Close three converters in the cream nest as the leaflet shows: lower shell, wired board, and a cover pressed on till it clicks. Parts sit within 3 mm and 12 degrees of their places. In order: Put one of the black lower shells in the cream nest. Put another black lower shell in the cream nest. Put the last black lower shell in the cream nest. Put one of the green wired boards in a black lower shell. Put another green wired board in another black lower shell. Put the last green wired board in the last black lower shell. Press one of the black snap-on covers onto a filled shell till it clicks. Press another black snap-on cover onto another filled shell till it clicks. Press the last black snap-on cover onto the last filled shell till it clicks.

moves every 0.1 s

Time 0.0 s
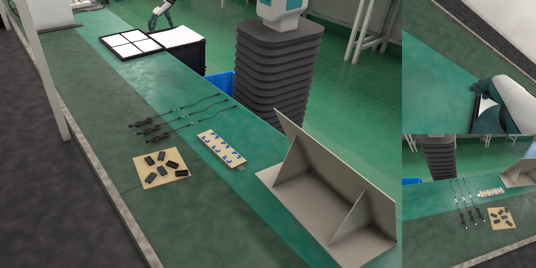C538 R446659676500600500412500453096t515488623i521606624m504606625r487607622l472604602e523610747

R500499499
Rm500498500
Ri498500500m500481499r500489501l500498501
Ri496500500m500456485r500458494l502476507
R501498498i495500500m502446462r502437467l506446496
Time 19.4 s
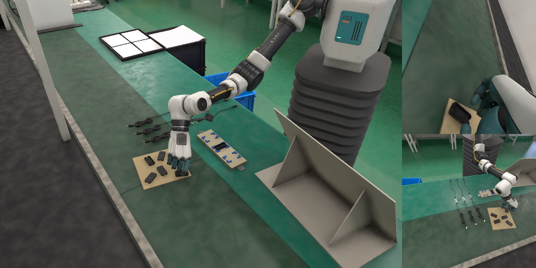C538 R483702447481598493517497402019t517523607i517571608m506544574r490540566l479539560e546651525

R503514498
R502509499
R501504500
hold
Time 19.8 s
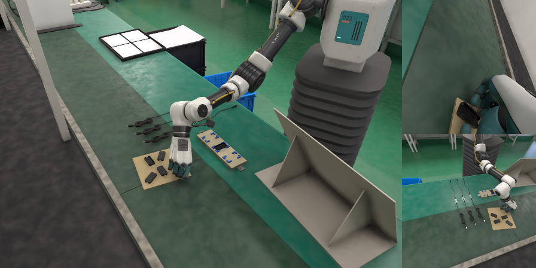C538 R483707446480598493517497401019t517523606i517571608m506544574r490540566l479539560e547651523

hold
Rt501504500i501495500
hold
Ri500499499
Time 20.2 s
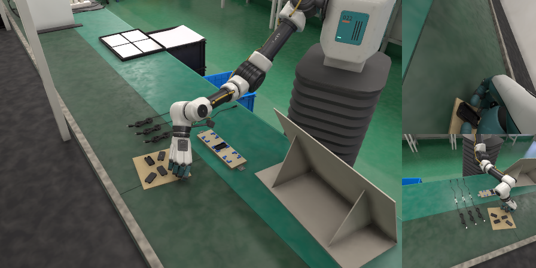C538 R483707446480598493517497401016t517525606i517569608m506544574r490540566l479539560e547651523

Rt500503500
hold
hold
Rt500498500i500498500
Rt500501500i500496499m500500497r500501498l500500498
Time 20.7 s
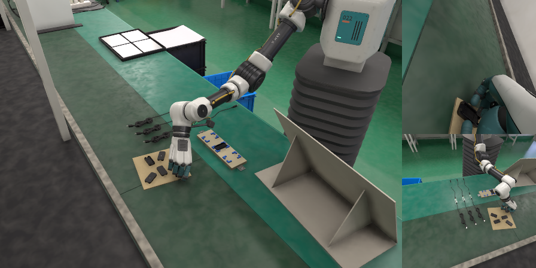C538 R483707446480598493517497401014t517528606i517570607m506544574r490540566l479539560e547651523

Rr500500497
Ri501496499m500500497r500500497l501500497
R502500502m500500497r500500497
Rt501502500i501498500m500500497r500500497l501500498
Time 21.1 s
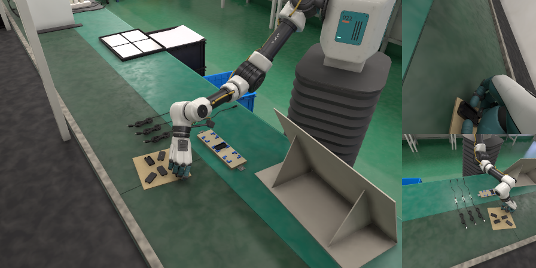C538 R483707446480598493517497401011t517529605i518566607m506544570r490540563l479539557e547651523

Ri500498500m500500497r500500497l500500498
Rt501502500i500497500m500500497r500500497l500500498
R501497500t501502500m500500497l500500498
R501496501t501503500r500501498l500501498
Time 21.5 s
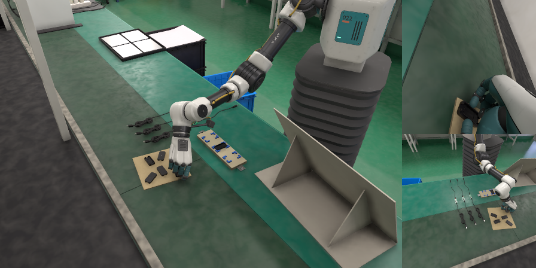C538 R483707446480598493517497401010t517529606i518565607m506544566r491540559l479540554e547651523

R501493501i501497499m500501498
R502491501i500497499r499501499l500501499
R506486502500499500500t500502499i500498499m500500501r499502500l500501500
R513481504500497500500i500498500m500499502r500501501l500500501
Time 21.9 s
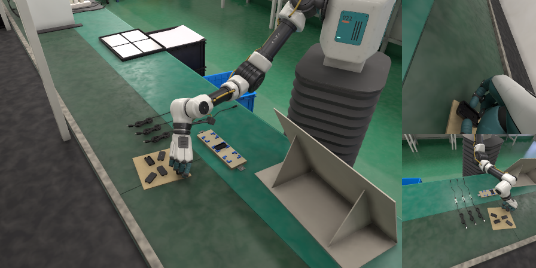C538 R484703447480598493518497402010t517530606i518565607m506544565r490542558l478541553e547652525

R524477508500495500500m500499503r500500502
R536477512500492500500l500499501
R546480515500489500500
R553484517500487499500
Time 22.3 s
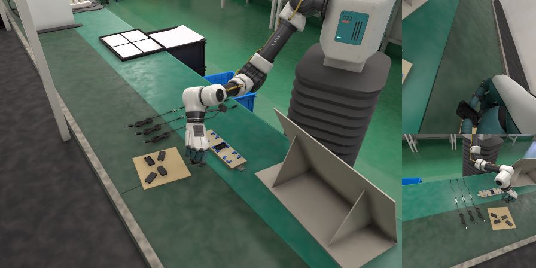C538 R497696451480598491527497404010t517530606i517565608m506544567r490541560l478540554e551658535

R557490518500486499500t500503499i501497499
R559498519500485499500i501496498m500500499
R556505517500486499500t500504499r500501499l501501499
R550509515500488499500m500501498r500501498
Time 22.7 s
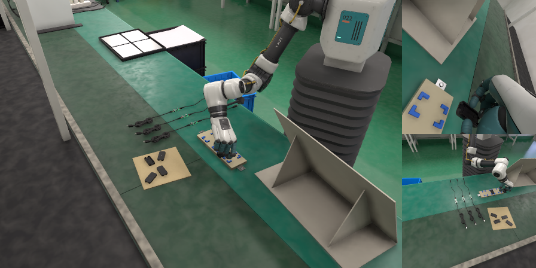C538 R522695459483598487548496412009t517530606i518565607m506544567r490542559l479541554e560665547

R541511512501490499500l500501499
R532512510501492499500
R521509506500495500500t500503499i500497499
R510504503i500498499m500500501r500500501l501499501
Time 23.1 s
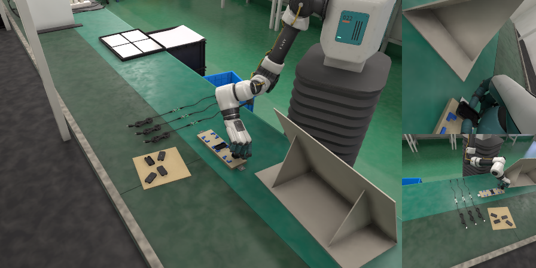C538 R533699463484598485556497417010t517530606i518565607m506545565r490542558l478541553e568668551

R503500501500499499500
Rm500499502r500499502
Rl500500501
hold
hold
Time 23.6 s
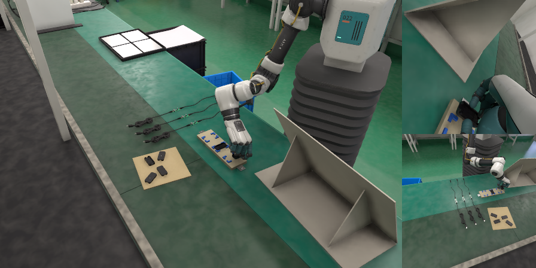C538 R533699463486598485556496417009t517530606i518565607m506544567r490541560l479540554e568668552

hold
hold
R501499499500500501500
hold
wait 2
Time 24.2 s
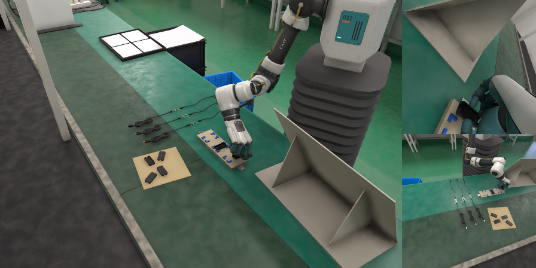C538 R533700463485598485556496417009t517530606i518565607m506544568r490541560l478540554e569669551

R497500503
R493503505
R490505507
R490505507500501500500
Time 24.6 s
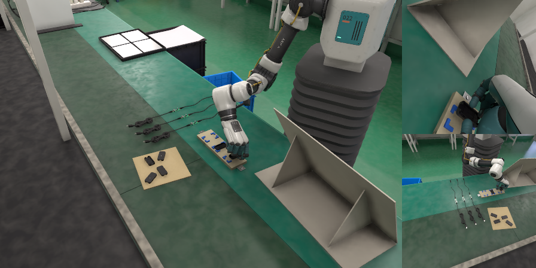C538 R531701464485598485556496417009t517530606i518565607m506544568r490541560l478540554e566668554

R492505506
R495505504
R498504502
R500503501
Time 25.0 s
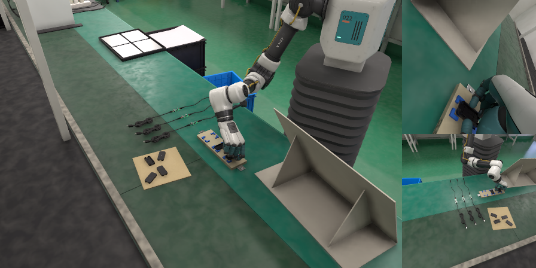C538 R528704466485598486556497417009t517530606i518565607m506544568r490541560l478540554e564667556

R501502500
R501502500
hold
hold
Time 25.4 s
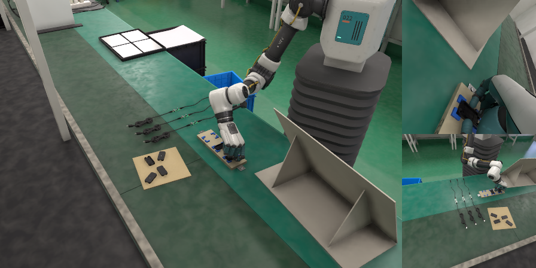C538 R528705466485598486556496417009t517530606i518565607m506544568r490541560l478540554e564667556

hold
R501498500t500501500i500499500
Rt500499500i500499500
R501497500t500498500i500502500
Rt500496500i500504499
R501496500t499494500i499506500m500500502r500500501l500500501
R501495500i499504500m500500504r500499503l500499502
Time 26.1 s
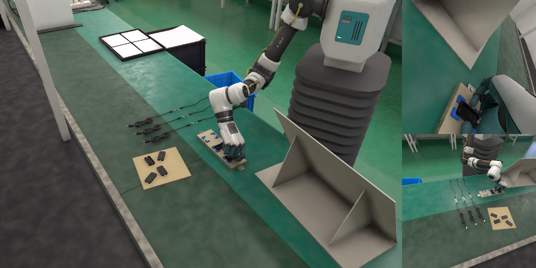C538 R528704466485598486555497417014t517526606i517568607m506544568r490541560l478540555e564667556

R501492500t500498500m500500505l500499504
R501489499m500500504r500499503l501499503
R501488499r500500502
R501489500r500500502l501500501
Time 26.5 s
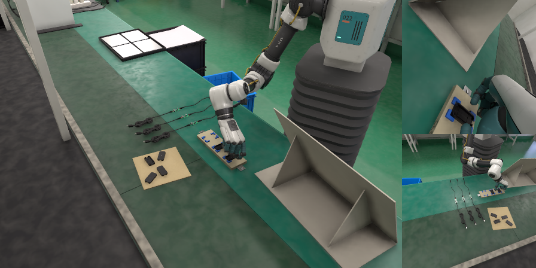C538 R528701466485598486556496417019t517523606i517571607m506543573r490540564l479539558e563666556

Rm500500501l500500501
hold
Rr500500501
hold
R501498500
R501497500
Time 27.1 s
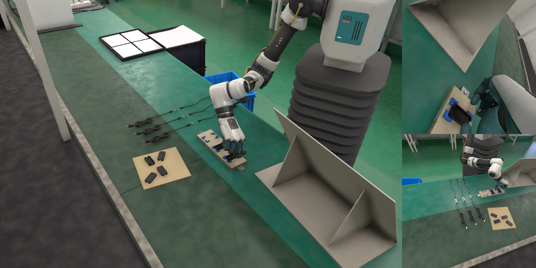C538 R528699466485598486555496417019t517523606i517571607m506543574r490540566l479539559e562666556

Re496503502
Re493508502
R501498500e491512503
Re489513503
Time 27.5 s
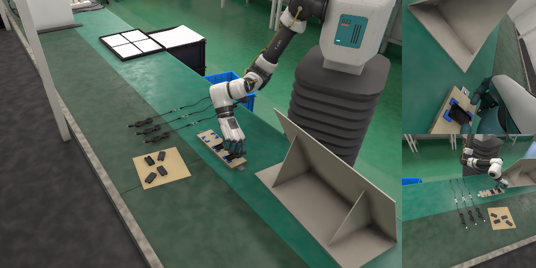C538 R528699466485598486555497417019t517523606i517571607m506543574r490540566l479539559e561669557

R501497499e488513503
Re488513503
R501499500e489511503
Re491508503
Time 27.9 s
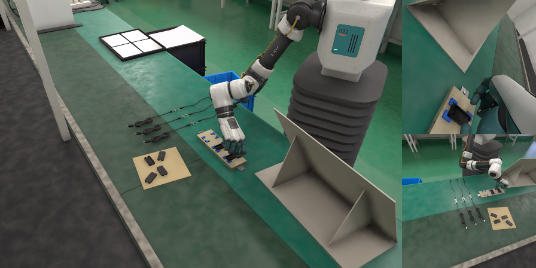C538 R528699466485598486555497417019t517523606i517571607m506543574r490540566l479539559e557675557

R501499500
hold
hold
hold
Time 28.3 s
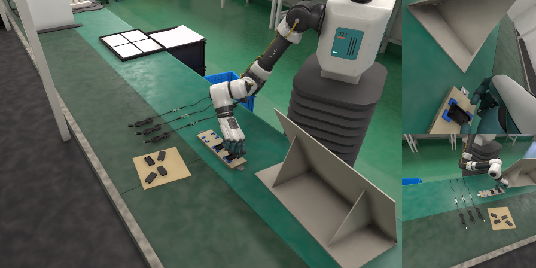C538 R528699466485598486556496417019t517523606i517571607m506543574r490540566l479539559e556675558

hold
R491495499500506498500
R479490497500512496500
R468486496500518494500
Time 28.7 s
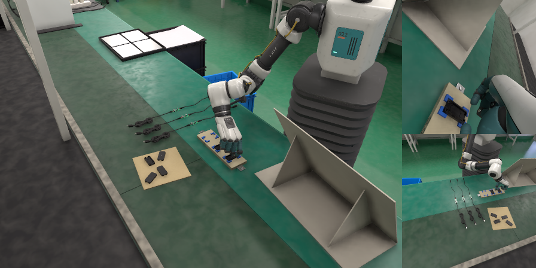C538 R525698466486598487551496414019t517523606i517571607m506543574r490540566l479539559e553674558

R463485495500522493500
R458482494500524493500
R456481494500526492500
R459482495500524493500
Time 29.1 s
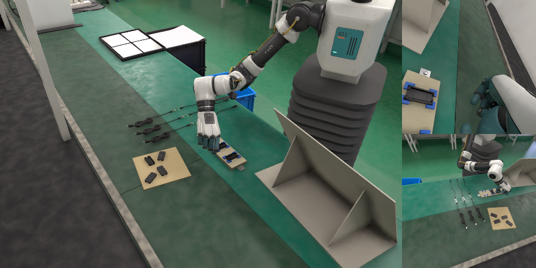C538 R509692463492599490521492403019t517523606i517571607m506543574r490540566l479539559e543668556

R463484495500521494500
R470487496500517495500
R479490498500514497500
R489494499500508499500
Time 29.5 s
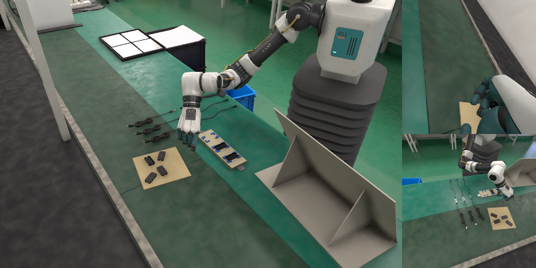C538 R494687461500600492490492401019t517523606i517571607m506543574r490540566l479539559e539664551

R497496500
hold
hold
hold
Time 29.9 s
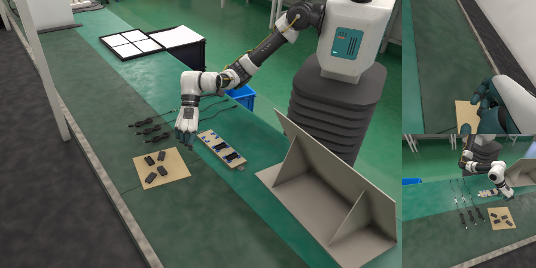C538 R493686461500600492488492401019t517523606i517571607m506543574r490540566l479539559e539664551

R490502501499507498500
R477506502498515496500
R466509503498522495500
R460510504498526494500
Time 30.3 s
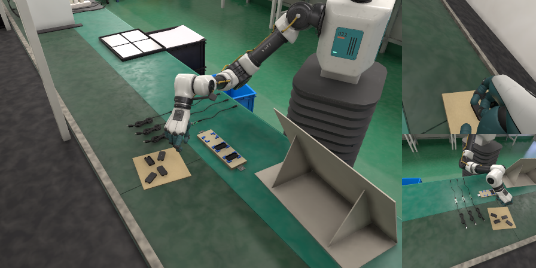C538 R482689462504599489465491407019t517523606i517571607m506543574r490540566l479539559e538663550

R455512504498529493500
R452512505498531493500
R456512504498529494500
R461510504498526495500
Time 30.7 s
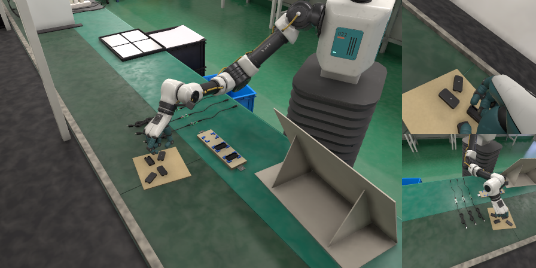C538 R463695464509598484430495429019t517523606i517571607m506543574r490540566l479539559e536661542

R469507503498521496500
R477505502499517497500
R488502501500510499500
R496499501
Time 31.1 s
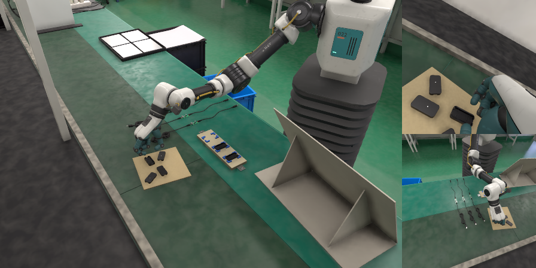C538 R455697464509598481417497445019t517523606i517571607m506543574r490540566l479539559e535659535

hold
hold
hold
R499504496
R496510493
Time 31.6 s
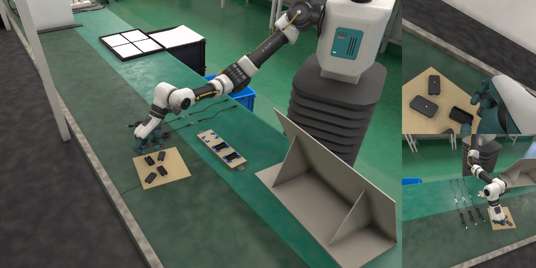C538 R454698464509598481417497445019t517523606i517571607m506543574r490540566l479539559e535659534

R495514493
R497514497500499501500
R500512499
R501509500
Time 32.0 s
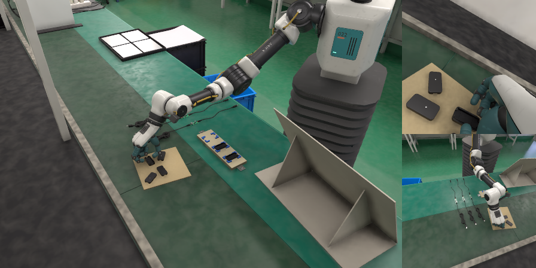C538 R452705462509598481417496444019t517523606i517571607m506543574r490540566l479539559e535658529

R499504499
R497500498
R497500497
R497500497
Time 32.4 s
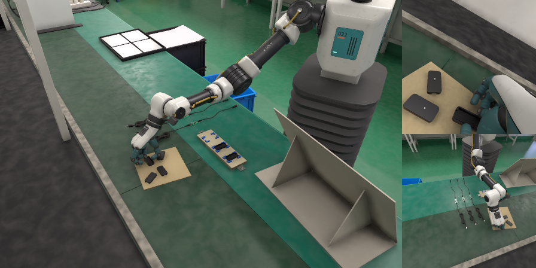C538 R451706461509598481417496444019t517523606i517571607m506543574r490540566l479539559e535656527

R497500497
R497500497
R497500497
R497500497
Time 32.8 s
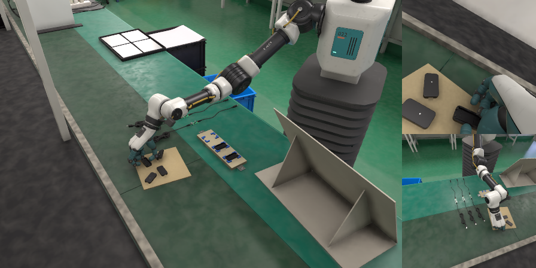C538 R449707460509598481418497444019t516523606i517571607m506543574r490540566l479539559e534653523

R497499497t501500500
R498498497
hold
R502498501
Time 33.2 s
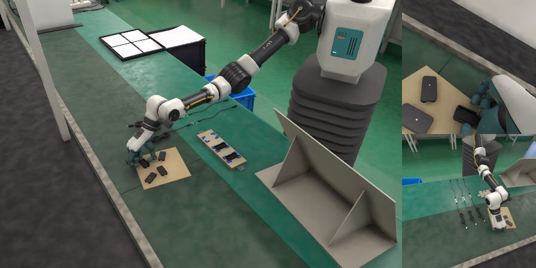C538 R448707458509598481418496444019t517523606i517571607m506543574r490540566l479539559e533651520

hold
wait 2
Rt499499501
hold
R503497502
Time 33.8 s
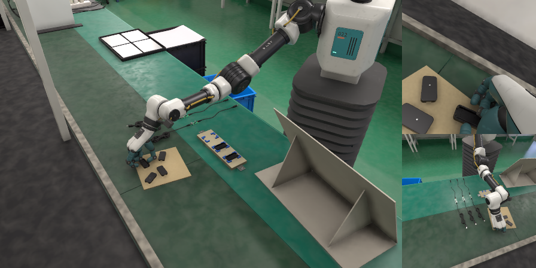C538 R448707459509598481417496444019t517523606i517571607m506543574r490540566l479539559e533651521

hold
Rt500499500
hold
Rt500499500
hold
R502498500500499500500
R503498500499496500500
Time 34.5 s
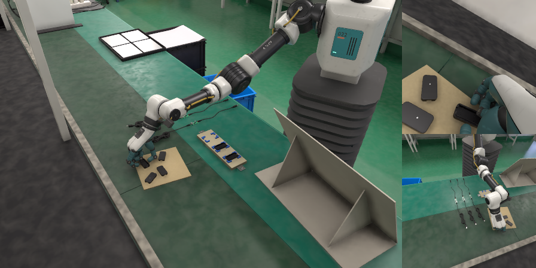C538 R448707459509598481417496444020t517523607i517571607m506543574r490540566l479539559e533652522

R503499500499495500500
R503500501500496500500
hold
R502500501500499500500
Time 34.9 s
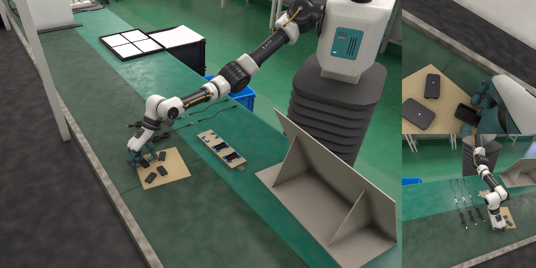C538 R448707459510598481421496439019t517523606i517571607m506543574r490540566l479539559e533651521

hold
hold
Rt500504500i501495500
hold
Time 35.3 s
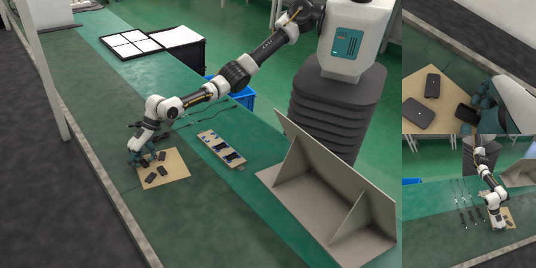C538 R448707459510598481421496439017t517524606i517568607m506543574r490540566l479539559e532650521

Ri500495500
R502499500t500503500i500495500
Rt500503501
Rt500503501i501495500
